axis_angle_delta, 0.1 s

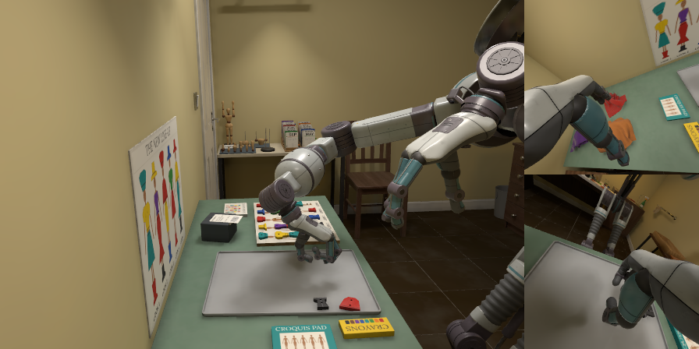R 609 -54 52, -4 0 -100, -95 31 4, 16, tips 24 32 133, 26 84 135, 9 54 93. L 498 416 402, 2 1 -100, -94 -35 -3, 119, tips 22 14 152, 30 -130 154, 6 -130 154. Base. Camera 783 1053 645, -1 -96 -26, -100 1 -2

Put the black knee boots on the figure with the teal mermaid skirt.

right position: 0.5 6.0 0.1; rotation: 0.01 -0.07 1.00 7.6; gripper: 1.7; thumb: 0.0 -0.1 0.0; index: 0.0 0.0 0.0; middle: 0.0 0.0 0.0
left position: 0.0 0.0 0.0; rotation: -0.87 -0.45 -0.18 0.1
base: 0.0 0.0 0.0
